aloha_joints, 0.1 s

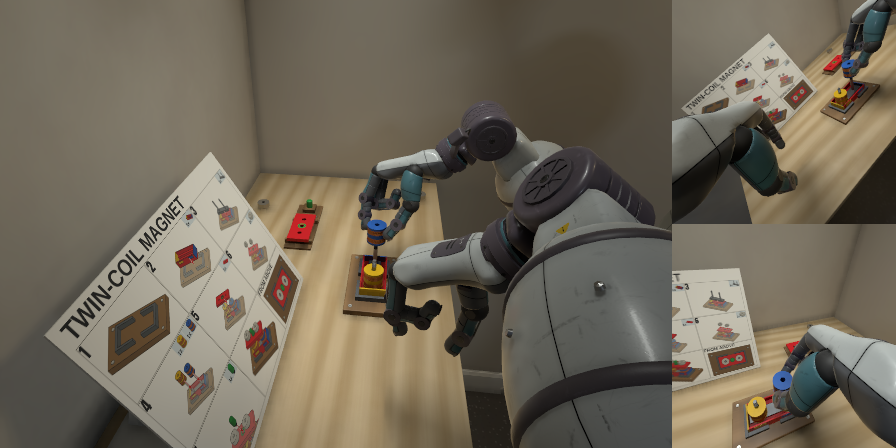R joints 22 16 1 127 18 -84 47, 634 -221 120, 23 46 -86, 90 -44 1, 16, tips 21 33 153, 23 83 155, 9 55 79. L joints 81 47 -81 137 35 -87 77, 520 59 153, 1 0 -100, -98 18 -1, 29, tips 22 -24 154, 22 -92 155, 9 -54 92. Torso joints 525. Base. Camera 523 478 570, 22 -81 -54, -96 -27 0
[1.420, 0.826, -1.422, 2.396, 0.612, -1.517, 1.341, 0.24, 0.022, -0.024, 0.154, 0.022, -0.092, 0.155, 0.009, -0.054, 0.092, 0.383, 0.276, 0.024, 2.213, 0.322, -1.470, 0.823, 0.13, 0.021, 0.033, 0.153, 0.023, 0.083, 0.155, 0.009, 0.055, 0.079, 0.525, 0.000, 0.000, 0.000]

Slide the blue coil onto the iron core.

[1.420, 0.826, -1.422, 2.396, 0.611, -1.517, 1.341, 0.25, 0.022, -0.024, 0.154, 0.021, -0.091, 0.155, 0.009, -0.055, 0.092, 0.377, 0.276, 0.026, 2.212, 0.322, -1.463, 0.821, 0.01, 0.024, 0.045, 0.150, 0.025, 0.071, 0.152, 0.009, 0.055, 0.079, 0.525, 0.000, 0.000, 0.000]
